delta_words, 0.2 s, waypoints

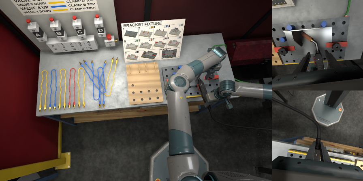R 492 1124 248, 0 99 -14, -99 -2 -16, 19. L 461 1111 431, 0 99 -16, 99 3 15, 64. Base. Camera 1199, 1 96 29, 100 -2 0

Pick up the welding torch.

R left 1 up 2 near 1 tipnear 1 close 19 L right 1 up 7 near 3 tipnear 2 B500500500
